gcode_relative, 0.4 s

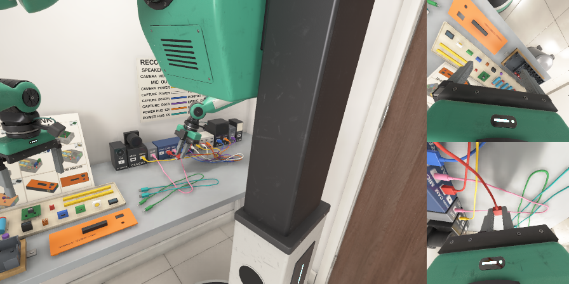R 468 -179 86, 11 36 -93, -98 -12 -16, 19. L 368 342 212, 0 0 -100, -41 91 0, 110. Base. Camera -291 397 548, 64 -66 -39, -70 -71 5

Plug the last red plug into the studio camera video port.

T1 G91 G1 X10.2 Y28.6 Z0.2 A1.4 B1.6 C-16.3 S0.0
